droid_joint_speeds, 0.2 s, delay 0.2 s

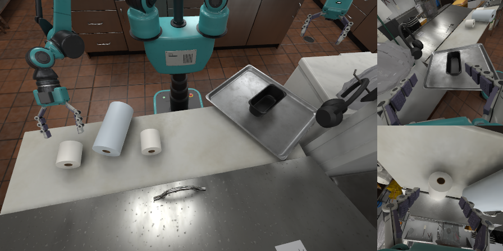R joints 39 40 147 32 59 -50, 602 -483 97, 68 4 -73, -5 100 0, 100. L joints 70 25 128 59 105 72, 384 519 276, 69 -53 -50, -66 -74 -13, 116. Torso joints 256. Camera 962 -101 684, -50 10 -86, 14 99 4

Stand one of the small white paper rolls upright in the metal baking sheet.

[-0.10, 0.34, 0.05, -0.05, -0.06, 0.10, 0.14, 0.01, -0.01, 0.00, 0.00, 0.01, -0.01, 0.00, 0.000]
